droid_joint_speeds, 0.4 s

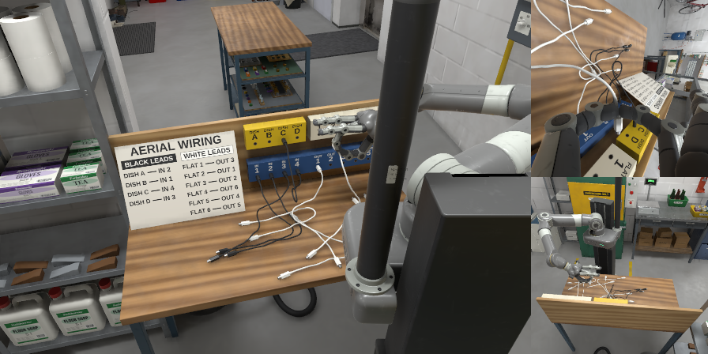R joints 62 81 79 111 -47 63 -97, 513 153 251, -17 79 -59, -12 58 81, 0, tips 0 -13 159, 30 116 163, 0 8 161, -30 116 164. Torso joints 883. Base. Camera -558 301 944, 80 7 -59, 5 -100 -4

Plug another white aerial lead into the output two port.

[-0.18, 0.35, -0.29, -0.43, -0.17, -0.05, -0.28, 1.00, 0.000, 0.000, 0.000, 0.000, 0.000, 0.000, 0.000, 0.000, 0.000, 0.000, 0.000, 0.000, -0.001, 0.000, 0.000, 0.000]
